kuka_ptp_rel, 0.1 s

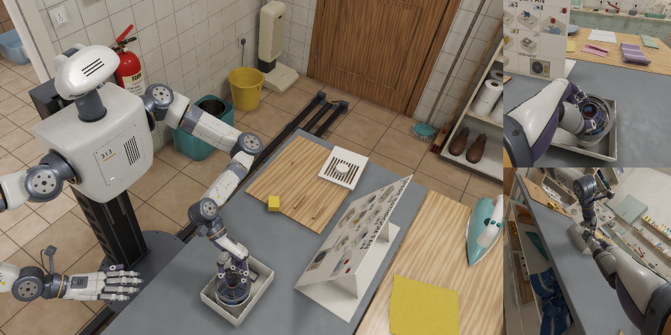R joints 40 111 -80 141 26 8 39, 329 -274 95, 27 27 -92, 66 65 39, 29, tips 55 104 74, 27 143 97, 5 153 102, -17 142 101, -40 123 85. L joints 63 22 -79 107 17 -79 126, 587 -44 97, 32 -56 -77, -87 -49 -1, 22, tips 15 -22 124, 16 -71 125, 6 -45 62, -10 -42 56, -22 -42 51. Torso joints 667. Base. Camera 922 -442 1156, -39 56 -74, 81 58 2

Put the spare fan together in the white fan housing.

R: GRIP(29.3)
R: SET_ring({ring_x 0.1, ring_y -2.0, ring_z 2.0})
L: PTP_REL {A1 -0.05, A2 0.04, A3 -0.03, A4 0.02, A5 -0.06, A6 0.03, A7 0.02}
L: GRIP(6.5)
